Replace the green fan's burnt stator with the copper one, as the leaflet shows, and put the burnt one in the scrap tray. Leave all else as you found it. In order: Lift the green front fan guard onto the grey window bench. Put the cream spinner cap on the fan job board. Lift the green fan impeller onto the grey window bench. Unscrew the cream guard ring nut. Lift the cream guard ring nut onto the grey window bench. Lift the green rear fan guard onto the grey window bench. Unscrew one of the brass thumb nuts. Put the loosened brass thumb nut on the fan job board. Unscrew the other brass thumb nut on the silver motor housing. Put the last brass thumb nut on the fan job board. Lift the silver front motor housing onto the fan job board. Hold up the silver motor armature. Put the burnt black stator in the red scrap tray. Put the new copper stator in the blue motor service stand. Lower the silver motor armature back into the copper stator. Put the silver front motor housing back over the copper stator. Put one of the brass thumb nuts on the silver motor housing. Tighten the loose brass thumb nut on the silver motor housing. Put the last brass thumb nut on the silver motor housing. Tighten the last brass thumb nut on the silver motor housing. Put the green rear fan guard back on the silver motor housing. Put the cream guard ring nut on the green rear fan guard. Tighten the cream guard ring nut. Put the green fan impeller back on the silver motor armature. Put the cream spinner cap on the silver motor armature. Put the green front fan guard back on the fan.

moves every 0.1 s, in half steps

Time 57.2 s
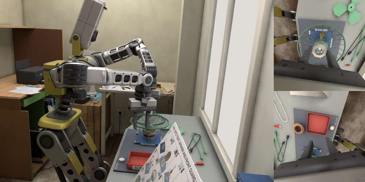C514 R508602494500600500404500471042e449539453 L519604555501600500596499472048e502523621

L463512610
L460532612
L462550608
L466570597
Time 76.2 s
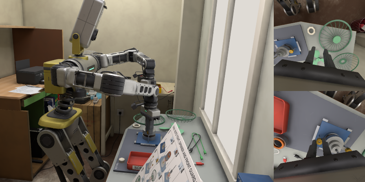C514 R520625534500600500444500583019e479551477 L520602603500600500548500588028e495543671

R500500500498432501500
hold
hold
hold
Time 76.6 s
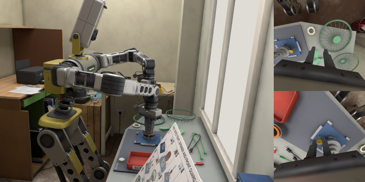C514 R520625534500600500429500570019e479552477 L520602603500600500548500588028e495543671

R500500500500516500510
R500500500500536500509
R500500500500568500500
R500500500500596500500
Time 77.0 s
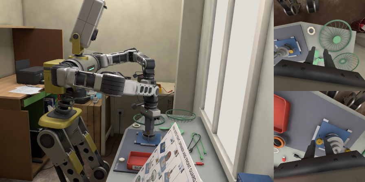C514 R520625534500600500459500591028e479552477 L520602603500600500548500588028e495543671

R500500500500610500500
R500500500500614500500
R500500500500614500500e499496498
R500500500500612500500
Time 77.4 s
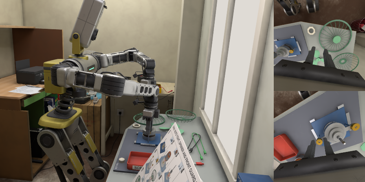C514 R520625534500600500540500592028e479552477 L520602603500600500548500588028e495542671

R500500500500612500500
R500500500500614500500
R502498499499614498500
R500500500499612498500e500494500 Le498500501
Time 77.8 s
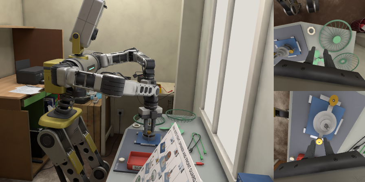C514 R520624533500600500595500532028e479552477 L520602603500600500548500588028e495542671

R498500501500612500500
R500500500500614500500
R500500500500614500500
R500500500500612500500
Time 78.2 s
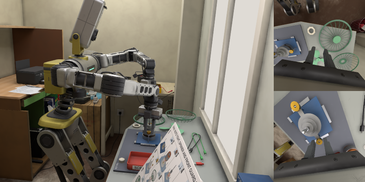C514 R520625534500600500587500451028e479552477 L520602603500600500548500588028e495542671

R500500500500612500500e499496498
R500500500499614498500
R500500500499614498500
R500500500500612500500
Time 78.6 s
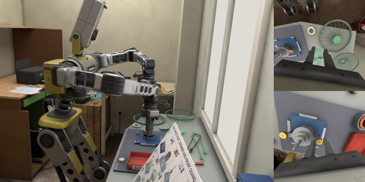C514 R520624534500600500522500402028e479552477 L520602603500600500548500588028e495542671

R500500500500612500500
R500500500500614500500e500496500
R500500500500614500500
R500500500500614500500
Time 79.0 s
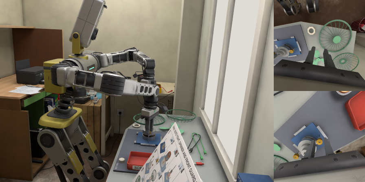C514 R520624534500600500442500418028e479551477 L520602603500600500548500588028e495542671

R500502500500612500500
R500500500500612500500e501494502 Le498500501
R500500500500614500500
R500498500500606500500
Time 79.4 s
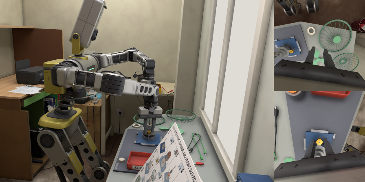C514 R520625534500600500401500488028e479551477 L520602603500600500548500588028e495542671

R500498500500566500500
R500500500500524500500
hold
hold
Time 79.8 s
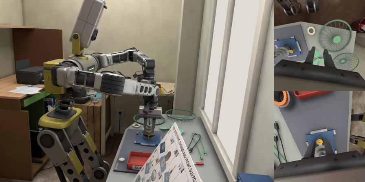C514 R520624534500600500400500507028e479551477 L520602603500600500548500588028e495542671

R500502500500484500486
R500502500500464500500
R500500500500432500500
R501500502500404500500
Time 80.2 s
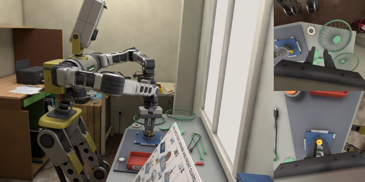C514 R520625534500600500404500471019e479552477 L520602603500600500548500588028e495542671

R501500502500390500500
R501500502500386500500
R501500502500386500500e500496500
R500500500500388500500 Le502508499
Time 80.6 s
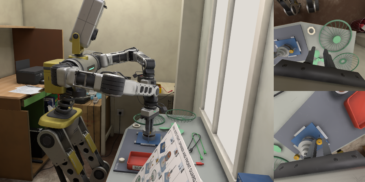C514 R520625534500600500457500410019e479552477 L520602603500600500548500588028e495541671

R500500500500388500500
R501500502500386500500
R501500502500386500500e499496498
R501500502500386500500
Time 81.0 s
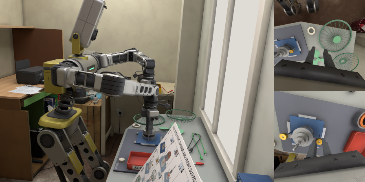C514 R520625534500600499538500408019e479552477 L520602603500600500548500588028e495542671

R500500500500388500500
R500500500500388500500
R500500500501386502500
R501500502501386502500e500496503
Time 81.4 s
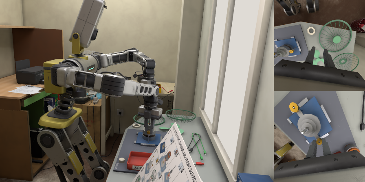C514 R520625534500600500594500467019e479552477 L520602603500600500548500588028e495542671

R501500502500388500500
R501500502500388500500
R500500500500386500500
R500500500501386502500
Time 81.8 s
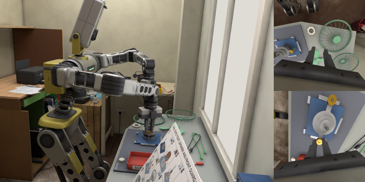C514 R520625534500600499588500548019e479552477 L520602603500600500548500588028e495543671

R500500500501386502500
R501500502500388500500
R501500502500388500500e500496500
R501500502500386500500
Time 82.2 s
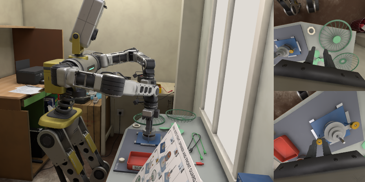C514 R520624534500600500524500597019e479552477 L520602603500600500548500588028e495542671

R501500502500386500500
R501500502500388500500
R501500502500388500500
R501500502500394500500
